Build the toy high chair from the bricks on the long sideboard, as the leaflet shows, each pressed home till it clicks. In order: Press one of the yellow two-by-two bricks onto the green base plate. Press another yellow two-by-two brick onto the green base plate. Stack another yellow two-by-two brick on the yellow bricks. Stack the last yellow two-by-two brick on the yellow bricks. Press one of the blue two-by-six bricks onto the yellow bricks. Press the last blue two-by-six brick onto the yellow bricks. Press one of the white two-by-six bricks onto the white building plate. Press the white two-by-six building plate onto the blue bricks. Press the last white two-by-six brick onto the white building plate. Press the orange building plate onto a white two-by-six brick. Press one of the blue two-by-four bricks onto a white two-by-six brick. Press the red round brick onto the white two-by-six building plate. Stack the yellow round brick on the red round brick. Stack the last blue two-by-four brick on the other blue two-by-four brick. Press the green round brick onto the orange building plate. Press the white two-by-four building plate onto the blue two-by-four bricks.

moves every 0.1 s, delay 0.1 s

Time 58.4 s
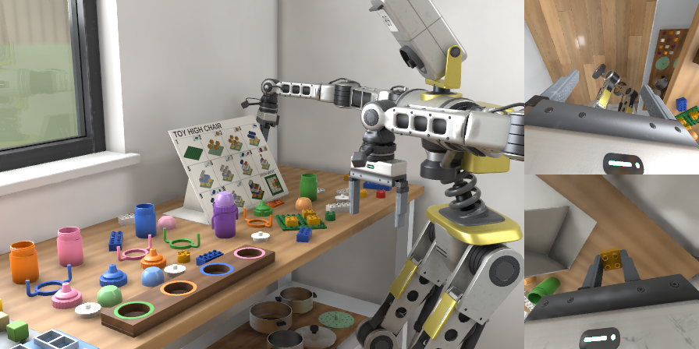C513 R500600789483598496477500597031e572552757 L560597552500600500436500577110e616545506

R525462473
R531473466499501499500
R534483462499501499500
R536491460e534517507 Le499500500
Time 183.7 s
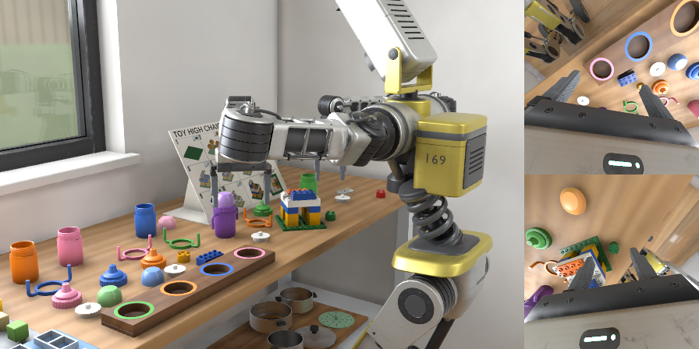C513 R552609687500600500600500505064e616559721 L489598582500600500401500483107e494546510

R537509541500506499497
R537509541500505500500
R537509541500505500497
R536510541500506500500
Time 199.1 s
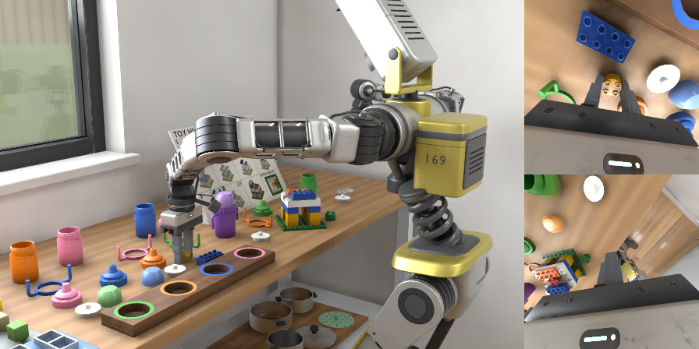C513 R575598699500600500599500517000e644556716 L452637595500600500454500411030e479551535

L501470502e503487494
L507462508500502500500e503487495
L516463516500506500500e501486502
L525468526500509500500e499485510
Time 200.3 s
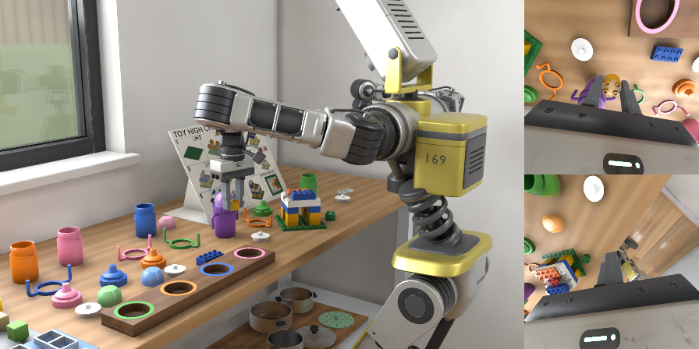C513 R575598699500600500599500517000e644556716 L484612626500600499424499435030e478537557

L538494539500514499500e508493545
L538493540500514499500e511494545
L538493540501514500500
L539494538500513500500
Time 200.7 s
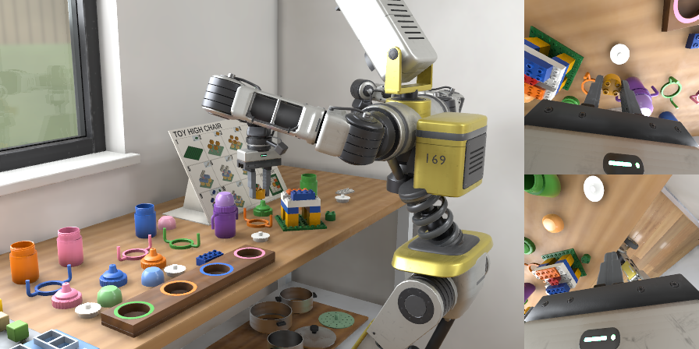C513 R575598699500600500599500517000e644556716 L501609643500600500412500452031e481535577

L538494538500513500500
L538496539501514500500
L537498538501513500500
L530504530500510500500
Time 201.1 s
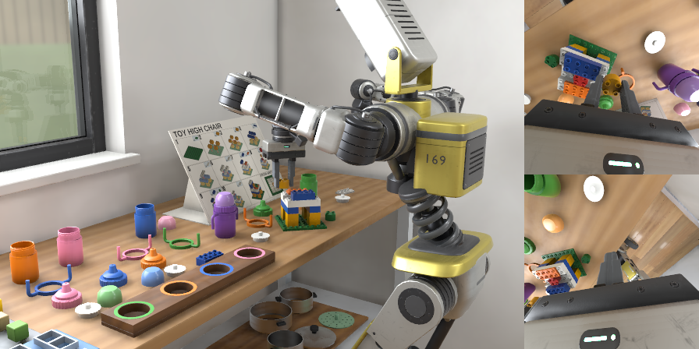C513 R575598699500600500599500517000e644556716 L518606660500600500404500471031e490536596

L521509521500508500500
L510514511
L502515503
L499510500
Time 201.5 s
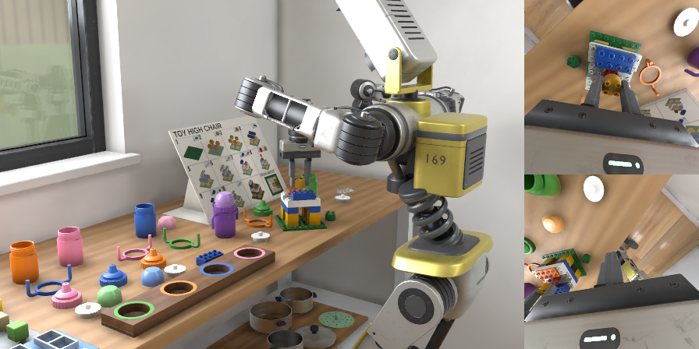C513 R575598699500600500599500517000e644556716 L527610670500600499401500483031e497539607

hold
L500500500
hold
hold
L501500499500503500500
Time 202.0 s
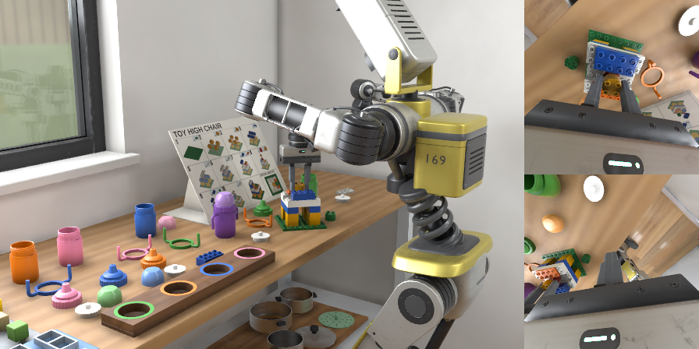C513 R575598699500600500599500517000e644556716 L527612670500600500402500483031e497540607

L502500498500504500500
L501500498500503500500
hold
L500501500
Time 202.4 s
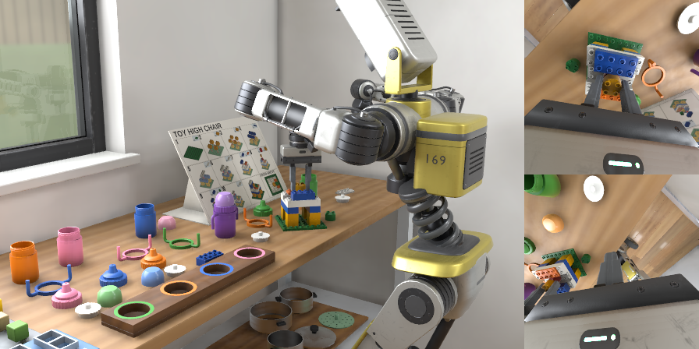C513 R575598699500600500599500517000e644556716 L528612669500600500401500487031e497540607

hold
L500502500
L500503500
L500505500
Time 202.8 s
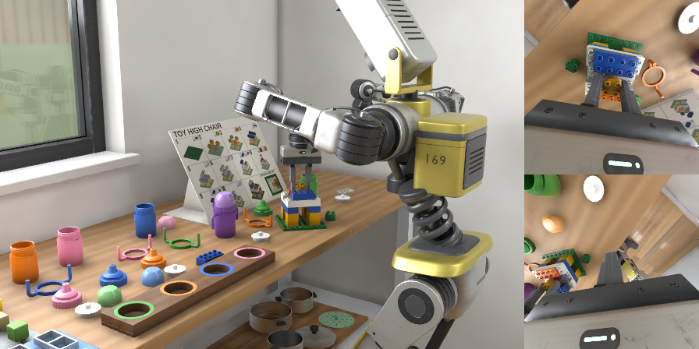C513 R575598699500600500599500517000e644556716 L528613669500600500401500487031e497541607

L500505500
L500507500
L500509500
hold
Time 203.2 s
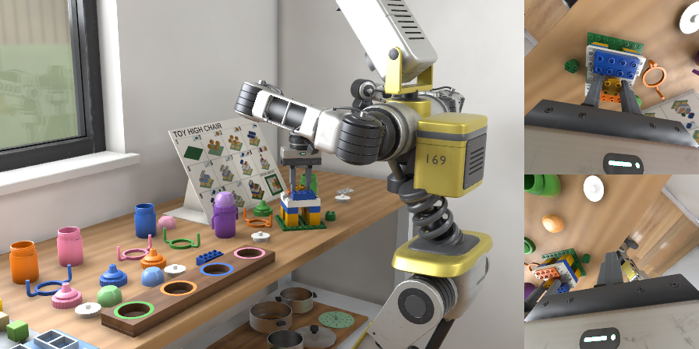C513 R575598699500600500599500517000e644556716 L528614669500600500401500487031e497541607

hold
L500502500
L500499500500500500512
L500498500
hold
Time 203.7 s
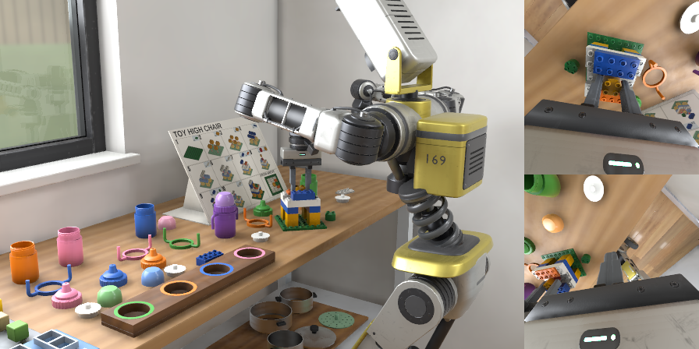C513 R575598699500600500599500517000e644557716 L528614669500600500401500487041e497541607

hold
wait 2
R500501500500499500510 L500498500
R497503497500495500507 L500488500
R493506494500491500504 L499478498500500500503
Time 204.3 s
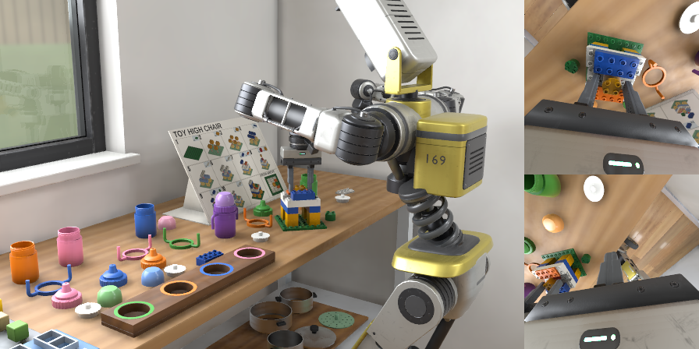C513 R575598699500600500598500518006e644557716 L528613669500600500401500487043e496541607

R490509491500487500500 L495477492500498500500
R488511490500484500508e485500505 L489484485500496500503
R487512489500482500500e485501505 L479492474500493500500
R487512489500482500505e484505505 L472499464500490499504
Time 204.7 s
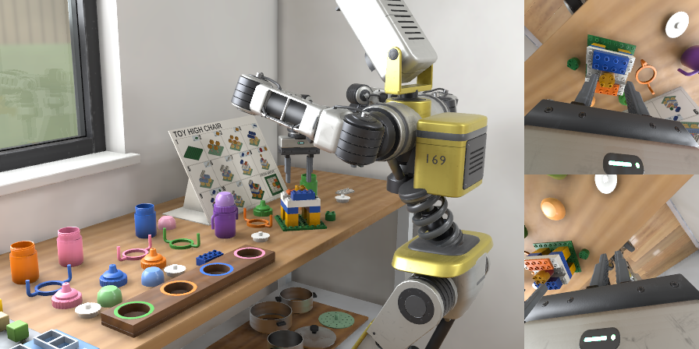C513 R572602695500600500594500535014e639557718 L526605666500600500401500484049e494536602

R487512488500483500500 L469505459500488499500e477494457
R487512489500483500505 L468508458500488500504
R488512489500482500500 L468509459500489500500
R488513489500482500506 L469511458499489500504
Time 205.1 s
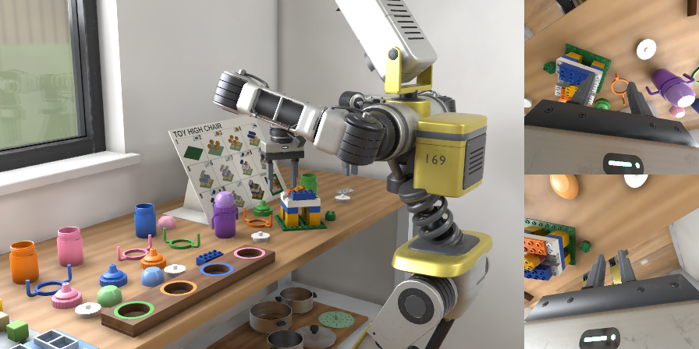C513 R566607690500600500581500559024e631559719 L512606649500600501405500468057e484534585

R487513489500482501500 L469512458499489500500
R487513489500483501505 L469511459499489500504
R487513489500483500500 L468511459500488500500
R487513489500482500505 L468511459500488500504e498505454
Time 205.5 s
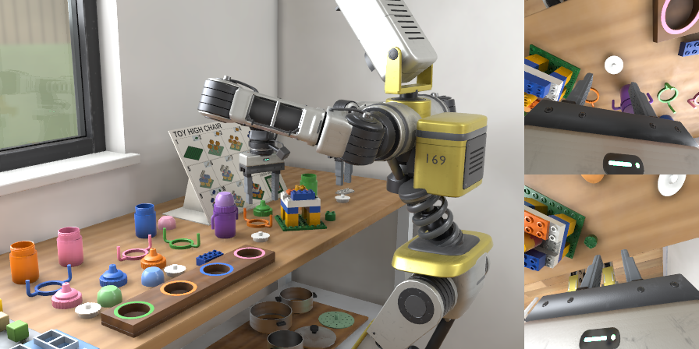C513 R560612686500600500562500578035e623563720 L499611631500600500412500453065e479536565

R487513489500482500500 L468511458499489500500
R488514489500483500505 L468510459499489501505
R488515490500483500500 L469511459499489500500
R489515491500485500500 L469512459500489500503
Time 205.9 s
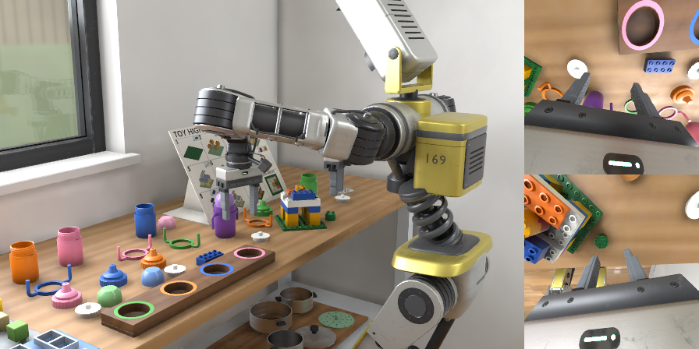C513 R555618681500600500539500592045e615566720 L485616613500600500422500438074e479540544

R492513493500489500500 L470514460500489500500
R495511495500492501500 L473515464500490500500
R497507498 L480514474499493501500e507506481
L488512485499496501500e503502493
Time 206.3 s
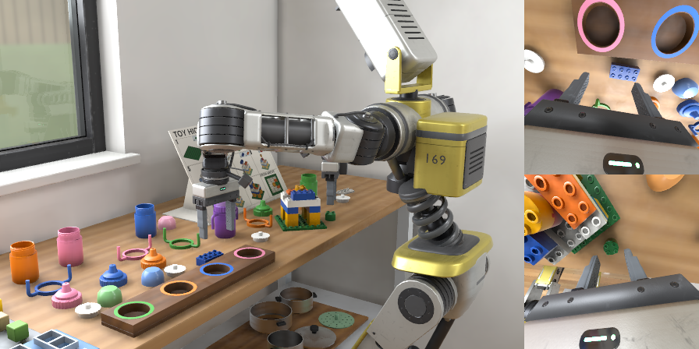C513 R551624678500600500522500598045e610569719 L472622596501600501433501426077e483545528

L494507493
L498503498500499500500
L500500500
hold
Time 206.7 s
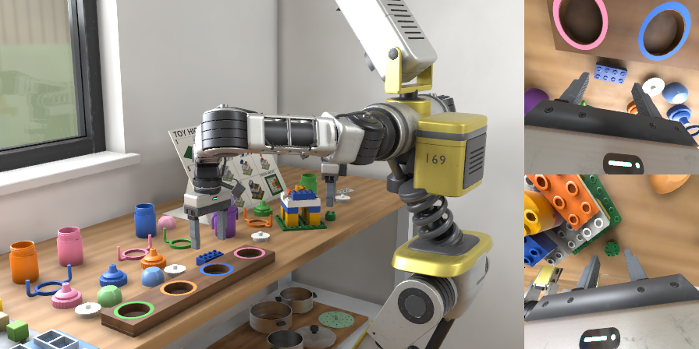C513 R551625678500600500521500598045e610570719 L468625592500600500436500424077e484546526

hold
hold
R500514500 L501514501
R500527501 L501528501e496514505
R500527500 L501529500e496516506
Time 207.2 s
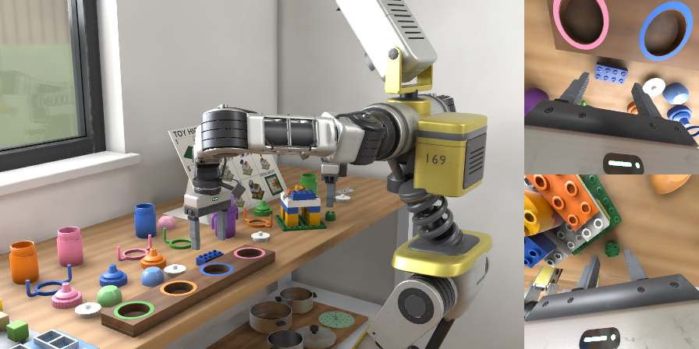C513 R551627678499600500521500598045e610571719 L469627592500600500436500423077e483547526

R500520500 L500521500
R501511500 L500511500
L500504500
hold
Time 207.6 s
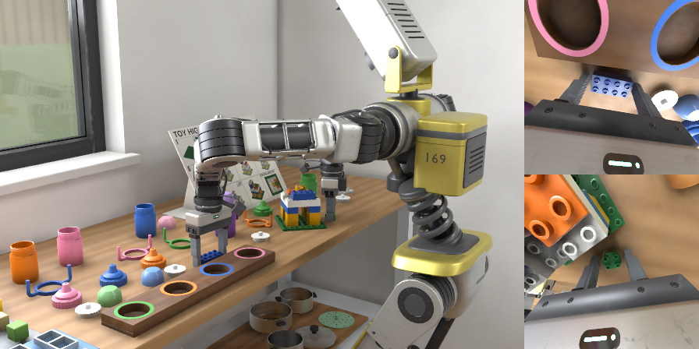C513 R551636678500600500521500598045e610574718 L469637592500600500436500423077e482551528

hold
R500500500500500500460 L500500500500500500460
R500500500500500500460 L500500500500500500460
R500500500500500500463 L500500500500500500460
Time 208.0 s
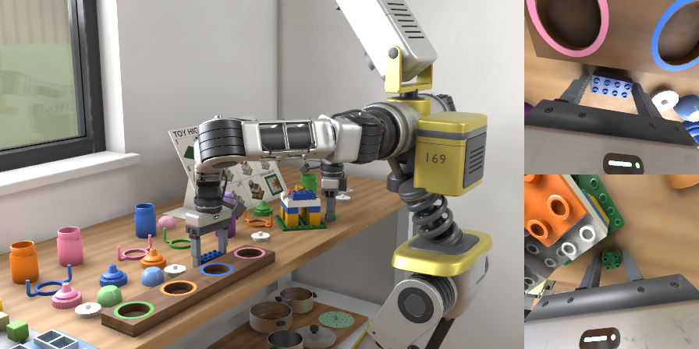C513 R551636678500600500521500598031e610574718 L469637592500600500436500423064e482552528

L500500500500500500490
L500500500500500500490
L500500500500500500490
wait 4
R499486500
R499471500
R498458500500503499500
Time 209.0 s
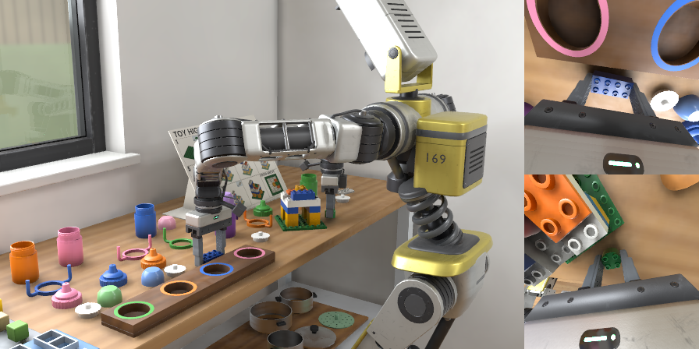C513 R550632678499600500521500598031e610573718 L469637592500600500436500423063e482552528

R497452500500506499500
R493454500500510500500
R489461500500514500500
R487471500500517499500
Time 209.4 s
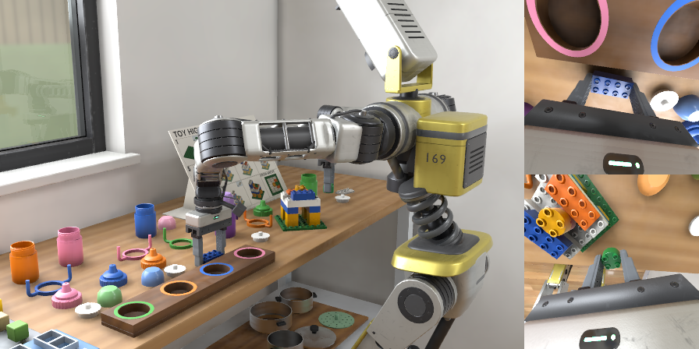C513 R548613678500600500532500595031e608566719 L469637592500600500436500423063e482552528

R487480500500518500500
R487487500500519500500
R486492500500519500500
R486495500500518500500
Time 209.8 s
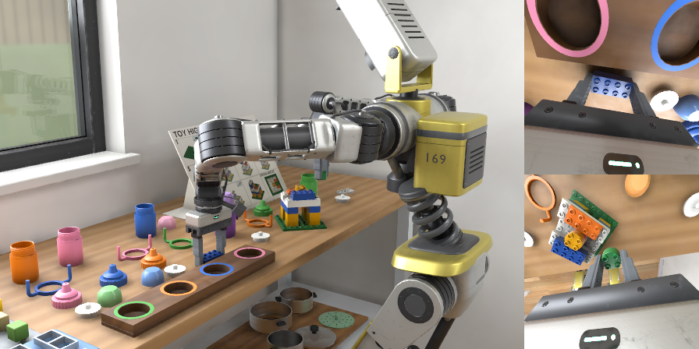C513 R543604678500600500557500582031e601562719 L469637592500600500436500423063e482552528

R487496500500518500500
R487498500500519500500
R486499500500519501500
R486500500500518501500e490497497
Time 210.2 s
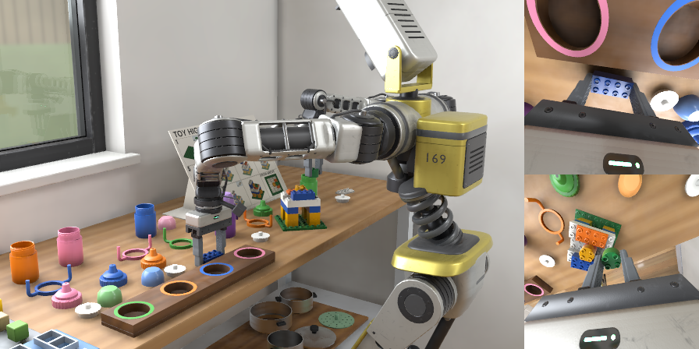C513 R537603678501600500578500563031e596562717 L469637592500600500436500423063e482552528

R487500499500518500500e488496496
R487500500500518500500
R487501500500518500500
R487503500500518500500
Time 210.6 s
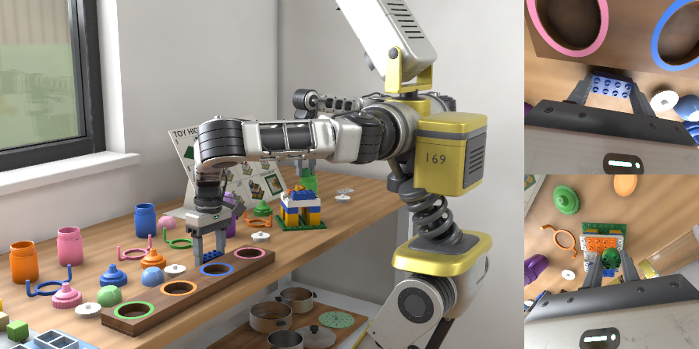C513 R531603678500600500592500539031e591561716 L469637592500600500436500423063e482552528

R488505500500516500500
R492511500500512500500
R495516500500508500500
R497517500
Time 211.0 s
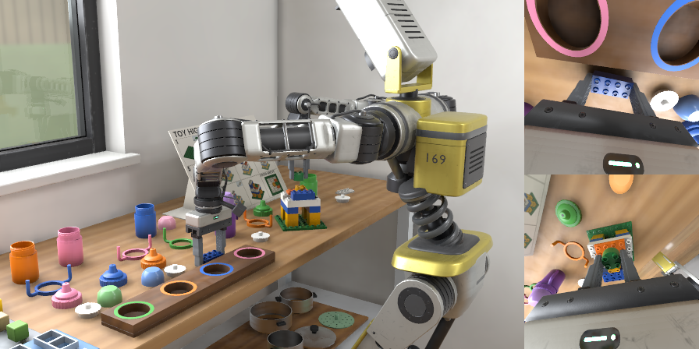C513 R527606678500600500598500519031e588562714 L469637592500600500436500423063e482552528

R499516500
R500510500
hold
hold
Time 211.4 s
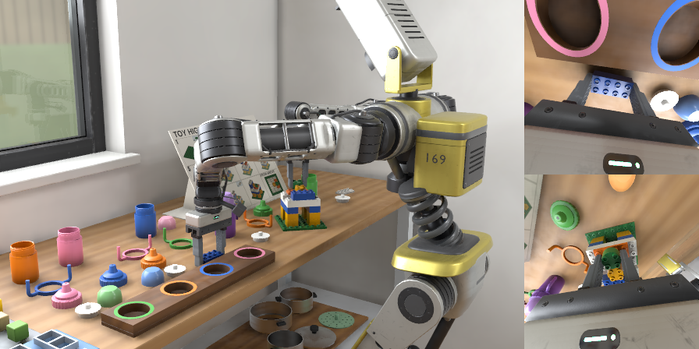C513 R526612678500600500599500517031e588565714 L469637592500600500436500423063e482552528

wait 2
R501500499
R500501498
R500501498500501500500
R500501499
R500502499
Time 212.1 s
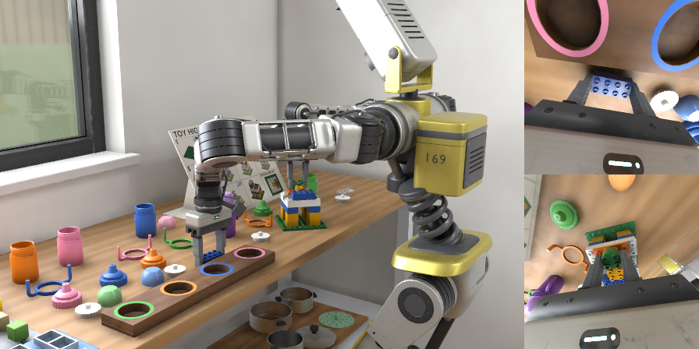C513 R526612677500600500599500517031e588565714 L469637592500600500436500423063e482552528

R500503500
R500504500
R500505500
R500507500
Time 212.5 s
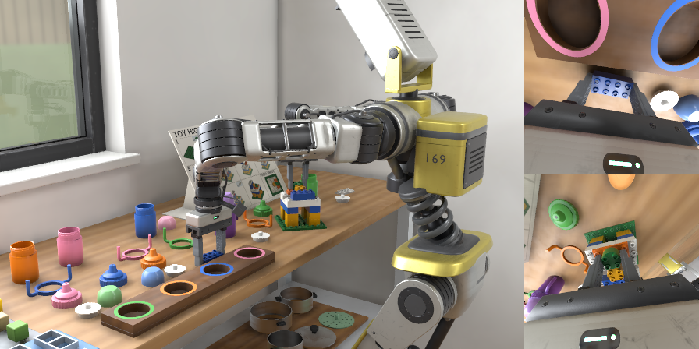C513 R526613677500600500599500516031e588566714 L469637592500600500436500423063e482552528

R500509500500500500500
hold
hold
R500502500 L500486500
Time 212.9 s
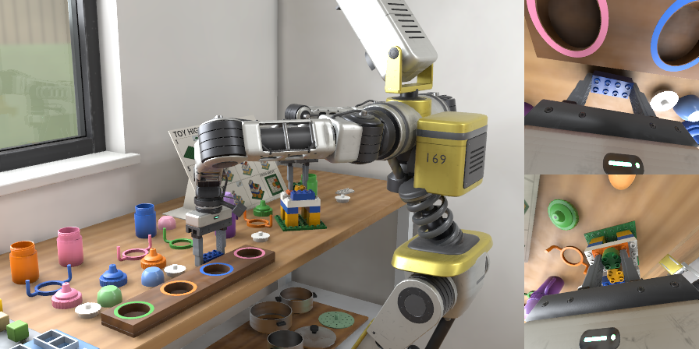C513 R526614677500600500599500516031e588566714 L469637592500600500436500423063e482552528

R501499500500500500512 L501472502
R501498500 L506463508500502500500
R500498500 L513462515500505500500
L521466525500508500500e495484517
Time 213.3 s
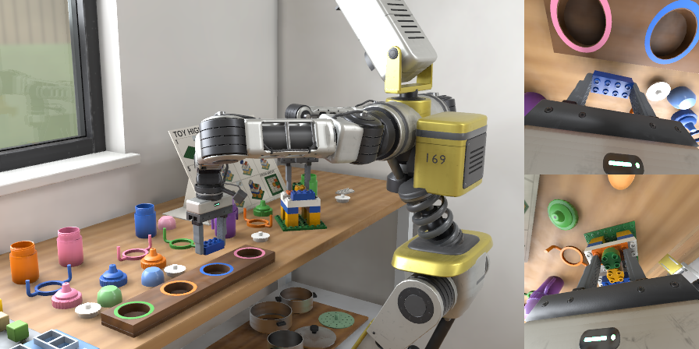C513 R526613677500600500599500516042e588566714 L469629593500600500436500424063e483549526

R500498500 L528474532500509499500e492483527
R500488500 L532481537500510499500
R501477502500499500503 L533486539500511500500
R506477511500498500500 L534489539500512500500
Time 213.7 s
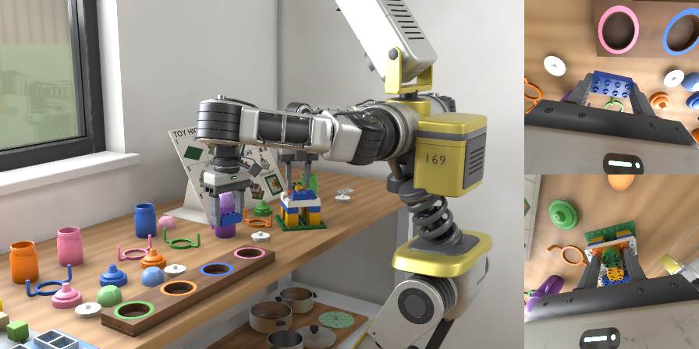C513 R526611677500600500599500516043e588565714 L481614607500600500425500433063e480542536

R513484523500496500505 L535491540500512500500
R520492536500493500500 L535492540500511500500
R526498544500491500505 L534491540501511500500e502490548
R528503548500490500500 L534491540501512499500e506489548
